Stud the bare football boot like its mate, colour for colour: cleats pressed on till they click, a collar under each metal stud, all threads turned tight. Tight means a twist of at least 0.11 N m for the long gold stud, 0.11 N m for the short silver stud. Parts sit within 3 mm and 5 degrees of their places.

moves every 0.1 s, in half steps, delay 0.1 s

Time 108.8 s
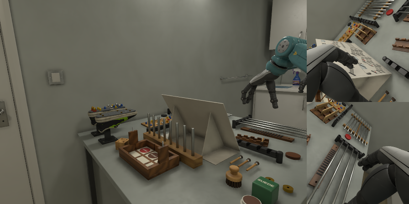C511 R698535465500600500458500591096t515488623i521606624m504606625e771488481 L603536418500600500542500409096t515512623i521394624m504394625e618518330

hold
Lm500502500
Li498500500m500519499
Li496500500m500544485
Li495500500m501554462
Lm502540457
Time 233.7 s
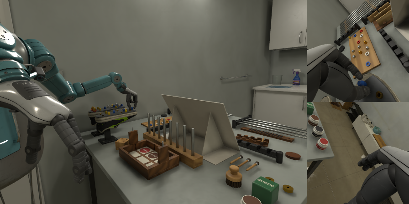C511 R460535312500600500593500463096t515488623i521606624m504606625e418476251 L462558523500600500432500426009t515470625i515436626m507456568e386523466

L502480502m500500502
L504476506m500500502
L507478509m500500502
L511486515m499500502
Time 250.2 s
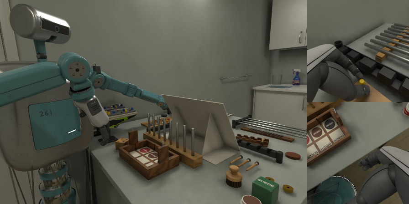C511 R448544386456565561567570474096t515488623i521606624m504606625e390514329 L537596612558581507513500401005t516467625i516437626m506456574e455532546

Lt499495500i500500499
Lt499494499
Lt499494499
Lt499497499i500504499
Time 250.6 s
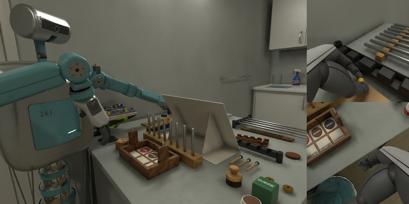C511 R448544386456565562567570474096t515488623i521606624m504606625e390514329 L537596612558581507512500401001t516463625i515436626m506456574e456532546

Lt500494498i501510498m500500498
Lt500489496i502514496m500500497
Lt500487495i502514496m500500497
Lm500500497
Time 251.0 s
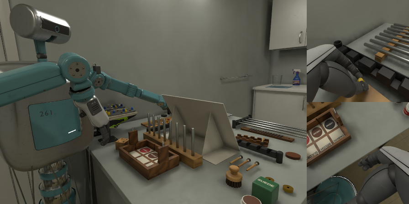C511 R448544386456565561567570474096t515488623i521606624m504606625e390514329 L537597612559581507512500401000t516461625i515438625m506456572e456532546

Lt500489496i501511497m500500497
Lt500491497i501509497m500500497
Lt500489496i502511497m500500497
Lt500488496i502512496m500500497
Lt500487495m500500497
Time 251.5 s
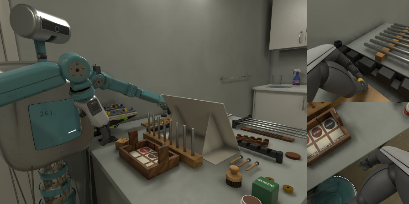C511 R448544386456565561567570474096t515488623i521606624m504606625e390514329 L537597612559581507513500401000t516461624i516438625m507456567e456532546

L496496500t500489496i501511497m500500497
L492492501t500488496m500500497
L488484501t501489497m500499498
L488478499t501494498i501507498e476464522
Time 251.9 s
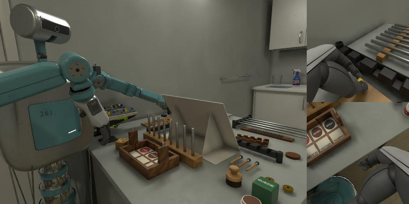C511 R448544386456565561567570474096t515488623i521606624m504606625e390514329 L536596612558581507513500401000t515461624i515438625m507456564e454530548

L492464497500502502500t501495498i501505498e480456524
L498450496500504504500m500500501e480462522
L502438500499510514500e485474515
L502434502498516524500m500501502e491482507
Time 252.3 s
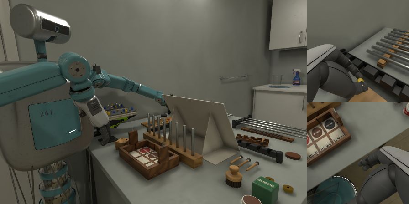C511 R448544386456565562567570474096t515488623i521606624m504606625e390514329 L535587611557582506511500401000t515462624i516438625m507455564e450523552

L504434500499520530500e504486500
L502436500501522532500e518488497
L502438500503522532500e525484492
L502440498503522532500e531480487
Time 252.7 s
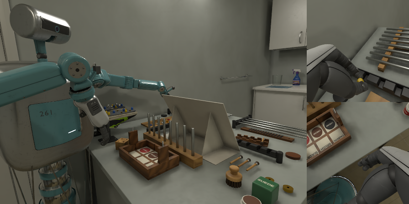C511 R448544386456565562567570474096t515488623i521606624m504606625e390514329 L534574611538593499496500400000t515461624i516438625m507456565e450519553

L500442496503522532500e533478483
L495442492505522532500t501493498i501506499
L489446485507522532500
L480452480509522531500t501494499
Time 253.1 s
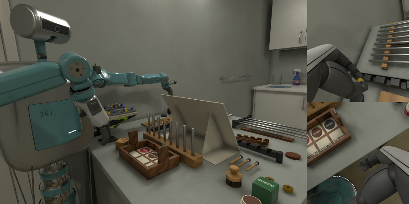C511 R449544386456565561567570474096t515488623i521606624m504606625e390514329 L533562610516599497480500402000t516461624i516438625m507456565e457515550

L474462476506516524500
L472472476503510516500t501493498i500507498m500499500
L481484484t502491497i501508498m500499499
Lt501490496i501510497m500499498
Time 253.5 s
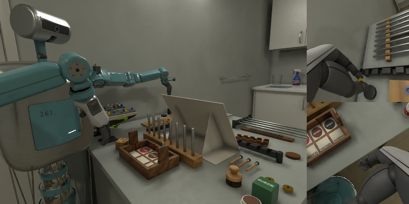C511 R448544386456565561567570474096t515488623i521606624m504606625e390514329 L527554605501600500470500405000t516461625i515438625m507456565e453515552

L500500500500500500500t501495498i501506498
Lm499500500
L500500500m500501501
Lt501494498
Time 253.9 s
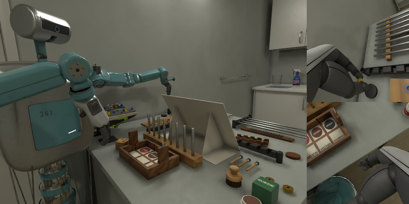C511 R448544386456565561567570474096t515488623i521606624m504606625e390514329 L527554605500600500470500405000t516462624i516438625m506455564e452515553

B501498501
B505492504
B510484508
B516475512
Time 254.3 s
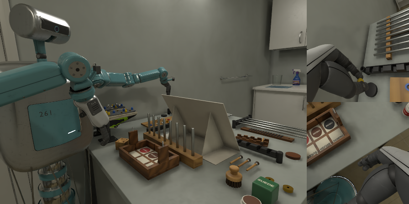C511 R449544384455566561567569474096t515488623i521606624m504606625e390514328 L525554604500600499471500404000t516462624i516438625m507456564e452515551

B521466516
B525459519
B528454522
B531450524
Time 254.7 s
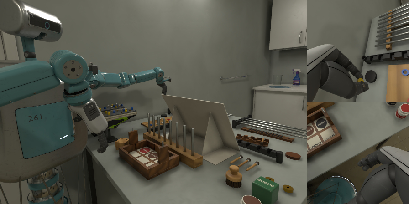C511 R450544370452565559568570478096t515488623i521606624m504606625e395514313 L516554593500600500476500403000t516462624i516438625m507456564e446515539

B534446526
B536444527
B536443527
B535444526
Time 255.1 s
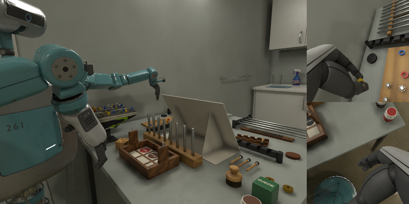C511 R455544348448565555570570484096t515488623i521606624m504606625e404514288 L502554576500600500484500401000t516462624i516438625m507456564e436515517

B534446526
B532450524
B529454522
B525459519
